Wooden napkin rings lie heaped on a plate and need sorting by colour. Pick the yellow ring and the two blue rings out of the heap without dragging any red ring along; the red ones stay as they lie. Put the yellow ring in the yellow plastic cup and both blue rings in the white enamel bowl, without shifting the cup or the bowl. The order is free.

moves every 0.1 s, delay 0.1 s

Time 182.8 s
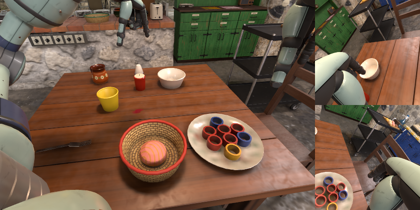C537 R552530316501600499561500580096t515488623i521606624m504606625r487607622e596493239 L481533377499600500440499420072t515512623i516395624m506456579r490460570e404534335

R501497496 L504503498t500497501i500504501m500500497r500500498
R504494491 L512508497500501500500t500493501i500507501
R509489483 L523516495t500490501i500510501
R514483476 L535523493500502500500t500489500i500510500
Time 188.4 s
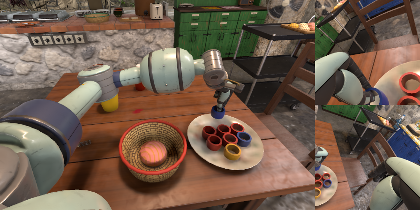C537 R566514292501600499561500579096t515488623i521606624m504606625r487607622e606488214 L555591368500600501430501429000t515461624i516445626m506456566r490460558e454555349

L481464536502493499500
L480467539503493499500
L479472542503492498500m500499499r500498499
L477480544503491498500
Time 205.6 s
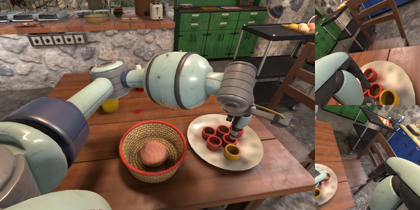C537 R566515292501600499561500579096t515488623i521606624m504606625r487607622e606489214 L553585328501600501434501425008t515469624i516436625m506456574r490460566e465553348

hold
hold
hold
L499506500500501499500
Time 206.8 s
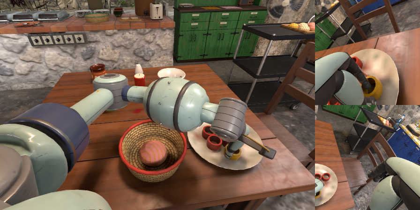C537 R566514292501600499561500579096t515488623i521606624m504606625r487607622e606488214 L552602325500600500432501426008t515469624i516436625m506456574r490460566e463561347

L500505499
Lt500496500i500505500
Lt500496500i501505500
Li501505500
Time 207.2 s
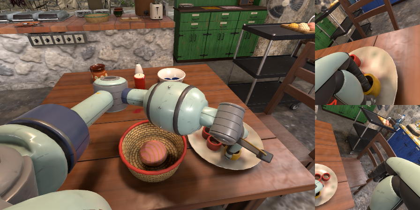C537 R566514292501600499561500579096t515488623i521606624m504606625r487607622e606488214 L553605326500600500432501426001t515465624i516441625m506456574r490460566e463563346

Lt500497500i501505500
Lt499496500i500505500
Lt500499500i500502500
Lt500495498i500506497m500500499r500500499
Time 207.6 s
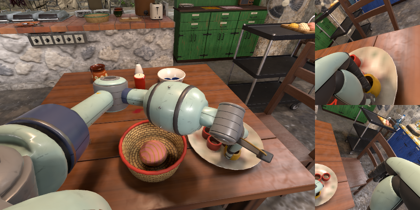C537 R566514292501600499561500579096t515488623i521606624m504606625r487607622e606488214 L553604326500600501432501426000t515463625i516445626m506456574r490460566e463563346

Lt501492497i502510496m500500497r500500497
L499498499t501489496i501507496
L499491499t502484496i502509497m500500497r500500497
L499481499m500500497r500500497
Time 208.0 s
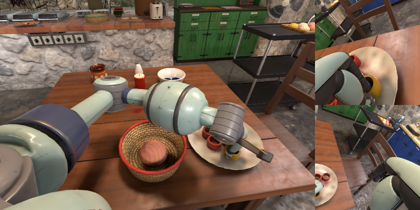C537 R566514292501600499561500579096t515488623i521606624m504606625r487607622e606488214 L553604325500600500432501426000t515463624i516448626m506456572r490460563e463563346

L497471500t501487497i502512496m500500497e502483503
L492465502499499500500t501490497i502514495m500500497r500500497
L481462509499496500500
L471463515498494501500m500500497r500499497
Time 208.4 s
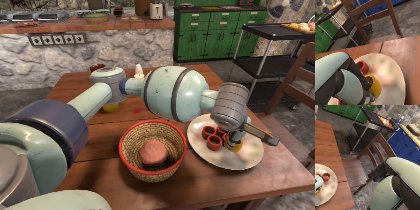C537 R566514292501600499561500579096t515488623i521606624m504606625r487607622e606488214 L550592327501600500433500426000t515461625i517446626m506456568r490460560e462557348

L465463519498492501500
L462464521498492501500
L459468522499492501500t502489496m500500497r500499498
L456474523498491501500
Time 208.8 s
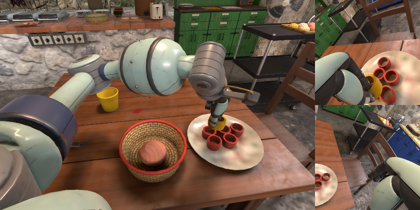C537 R566514292500600499561500579096t515488623i521606624m504606625r487607622e606488214 L536577335500600497442498419000t515461625i518446626m506456566r490459558e450549349

L453482525498490501500e457490494
L452488526498489501500m500499499r500499499
L451493526498489501500
L450498527497489501500
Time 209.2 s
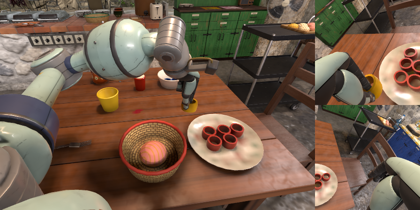C537 R566514292501600499561500579096t515488623i521606624m504606625r487607622e606488214 L517571346500600494455495411000t515461624i518446626m506456563r490458556e430545347

L450499528498489501500
L450500527498489501500
L451499526498490501500
L451499527498490501500
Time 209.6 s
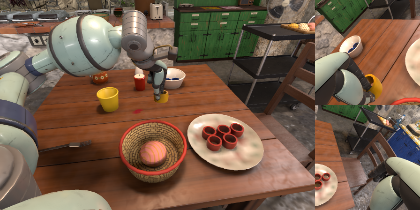C537 R566514292500600499561500579096t515488623i521606624m504606625r487607622e606488214 L496571358500600491469491405000t515461624i518446626m506455563r490457556e409544339

L451500527498489501500
L450501527498489501500t503489496
L450502527498489501500
L451504527498489501500
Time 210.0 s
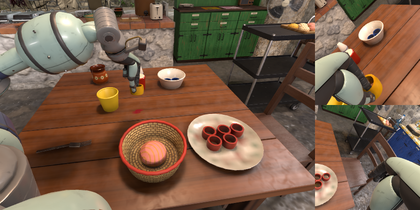C537 R566514292500600499561500579096t515488623i521606624m504606625r487607622e606488214 L475571369500599487484487402000t516461624i518446626m506455563r490457556e394542328

L451506526498489501500
L451509526498490501500
L454510525499491501500
L458511522499491501500
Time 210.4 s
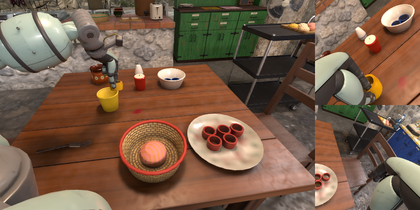C537 R566514292500600499561500579096t515488623i521606624m504606625r487607622e606488214 L455574381501599484499484401000t516461624i518446626m506455563r490457556e385540318

L468509517499493501500
L479507511499495501500
L490503505
hold
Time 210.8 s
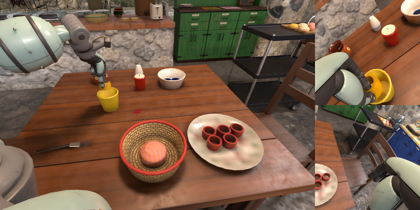C537 R566514292501600499561500579096t515488623i521606624m504606625r487607622e606488214 L444578387501598482509482402000t516461624i518446626m506455563r490457556e382539315

L499499499
hold
L499500500
L500503506501500499500
L500508512
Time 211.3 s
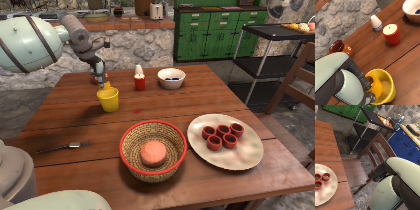C537 R566514292501600499561500579096t515488623i521606624m504606625r487607622e606488214 L443578388501598482509482402000t516461624i518446626m506455563r490457556e382539314

L500515513
L501520511500501499500
L500523506
L499523501
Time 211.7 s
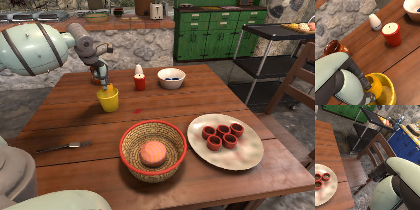C537 R566514292501600499561500579096t515488623i521606624m504606625r487607622e606488214 L444585393502598482508482402000t516461624i518446626m506455563r490457556e384540317

L499519499501500500500
L499514498t503491498i501510497
L499509498t501497499i500503499
L499504499t500501500i500500499
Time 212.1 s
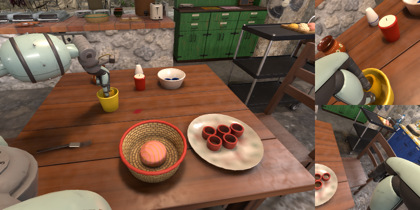C537 R566514292501600499561500579096t515488623i521606624m504606625r487607622e606488214 L444593393502599483508483402000t516461625i518446626m506455563r490457556e384540316

Li500499500
Lt500500499i500498500
Li500497500
Lt500501499i500494500
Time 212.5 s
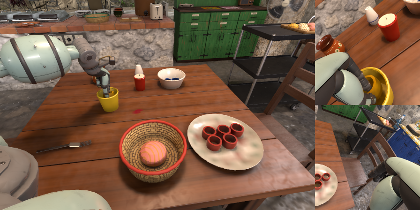C537 R566514292501600499561500579096t515488623i521606624m504606625r487607622e606488214 L444594393502599483508483402000t516465625i518447626m506455563r490457556e384540316

Lt500505500i499488499m500501503r500501503
Lt499508500i497481499m500500506r500502506
Lt499507500i497487498m500500506r500502508
Lt499502500i498497499m500500505
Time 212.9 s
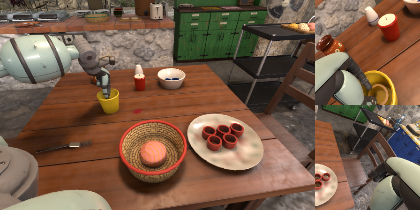C537 R566514292501600499561500579096t515488623i521606624m504606625r487607622e606488214 L444594393502599483508483402010t515470624i516435626m506456567r490459560e383540316

Lt500498500m500499503r500501504
Li500505500m500500502r500500503
L499496499m500500502
L499488499m500500502
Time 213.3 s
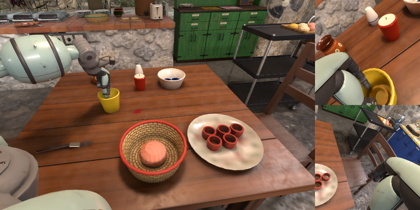C537 R566514292501600499561500579096t515488623i521606624m504606625r487607622e606488214 L444594393502599483508483402010t515470624i515435625m506455571r490460565e383540316

L499477498
L500468495m500500502
L500462487
L501461474e501503503
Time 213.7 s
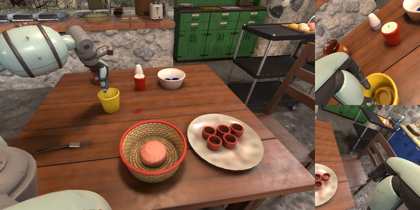C537 R566514292501600499561500579096t515488623i521606624m504606625r487607622e606488214 L444584392503599483508483402009t515470624i515436625m507456573r490459566e383539316

L502464464t500504500i500496500m500501501e499503500
L502466462t500508500i500493500e499503500
L501470467t500511500i500490500
L501479476t500511500i500489500
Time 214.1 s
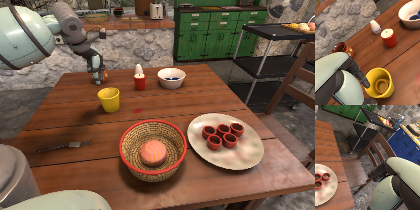C537 R566514292501600499561500579096t515488623i521606624m504606625r487607622e606488214 L445568379502599484508484402015t515475624i515432625m507456574r490459566e380539312

L501488485t500511500i500489500
L500495493t500511500i500489500
Lt500512500i500489500
Lt500512500i500488500
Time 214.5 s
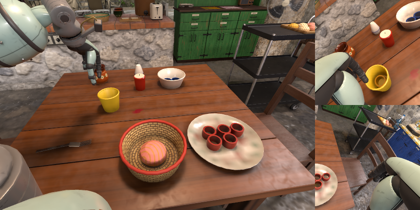C537 R566514292501600499561500579096t515488623i521606624m504606625r487607622e606488214 L445564374502599483508483402035t515488625i515418625m507457574r490459566e379538310

Lt500512500i500488500
Lt500512500i500489500
L499499499t500512500i500490500
Lt500511499i500490499
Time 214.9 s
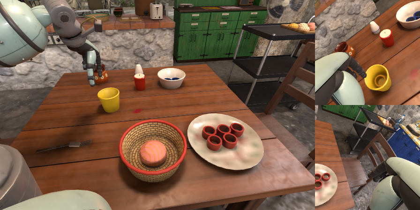C537 R566514292501600499561500579096t515488623i521606624m504606625r487607622e606488214 L445564374502599483508483402058t515503625i515403625m507457574r490459566e379538310

Li500493498
Lt500504499
hold
hold
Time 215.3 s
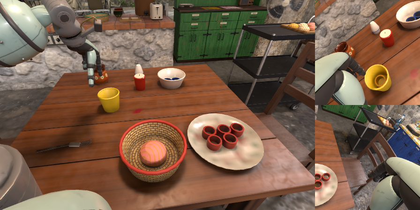C537 R566514292501600499561500579096t515488623i521606624m504606625r487607622e606488214 L445564374502599483508483402069t515512623i515398625m507457574r490459566e379538310

hold
hold
hold
hold
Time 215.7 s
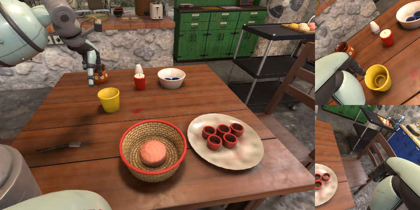C537 R566514292501600499561500579096t515488623i521606624m504606625r487607622e606488214 L445564374502599483508483402070t515512623i515399625m507457574r490459566e379538310

hold
hold
hold
hold
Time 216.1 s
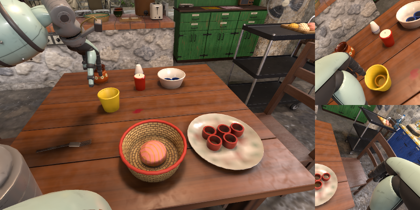C537 R566514292501600499561500579096t515488623i521606624m504606625r487607622e606488214 L445564374502599483508483402070t515512623i515399625m507457574r490459566e379538310

done
